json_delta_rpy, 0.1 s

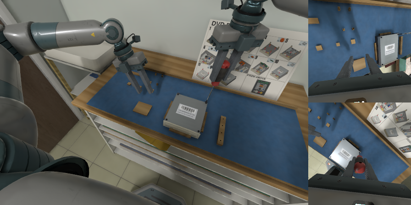R 560 -33 201, 1 0 -100, 51 -86 1, 31. L 506 238 79, -1 -40 -92, -2 -92 40, 50. Camera 126 32 509, 59 25 -77, 39 -92 0

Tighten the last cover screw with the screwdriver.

{"right": {"position": {"x": 0.0, "y": -0.2, "z": -1.6}, "rotation": {"roll": 0.0, "pitch": 0.1, "yaw": 0.2}, "grip": 0.18}}
